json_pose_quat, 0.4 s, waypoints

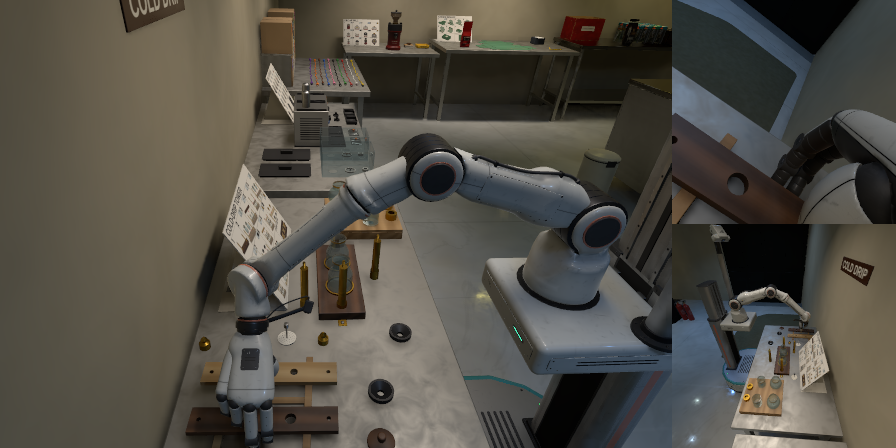R 713 162 29, 0 0 -100, 3 100 0, 54, tips 22 28 177, 33 103 178, 9 104 178, -14 57 94, -30 56 84. Base. Camera 618 702 840, -7 -85 -53, -100 6 3
{"arm": {"position": [0.713, 0.162, 0.029], "rotation": [0.000, 0.016, 1.000, -0.001], "gripper": 0.054, "thumb": [0.022, 0.028, 0.177], "index": [0.033, 0.103, 0.178], "middle": [0.009, 0.104, 0.178], "ring": [-0.014, 0.057, 0.094], "little": [-0.030, 0.056, 0.084]}, "base": [0.000, 0.000, 0.000]}

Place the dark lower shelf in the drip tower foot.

{"arm": {"position": [0.713, 0.162, 0.031], "gripper": 0.036, "thumb": [0.024, 0.052, 0.172], "index": [0.032, 0.091, 0.176], "middle": [0.008, 0.092, 0.175], "ring": [-0.014, 0.057, 0.090], "little": [-0.030, 0.056, 0.081]}}
